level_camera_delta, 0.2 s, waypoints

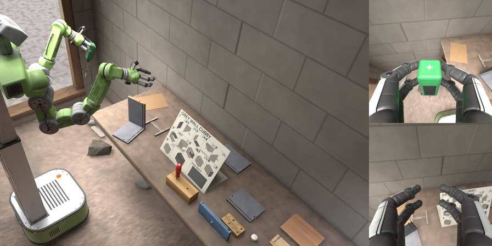R -102 1040 1474, 78 42 46, 51 -1 -86, 37, tips 19 -27 146, 18 27 147, -18 26 147, -18 -26 147. L -526 1159 1953, 61 70 37, 51 1 -86, 35, tips 19 24 146, 18 -27 146, -18 -27 146, -18 24 145. Base. Camera 2340, 6 67 74, 100 -8 0

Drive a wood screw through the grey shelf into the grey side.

R500520510480497500501t500500500i500500500m500500500r500500500 L495515500509518499485t499465483i501551468m501551469r501451469 B500500500
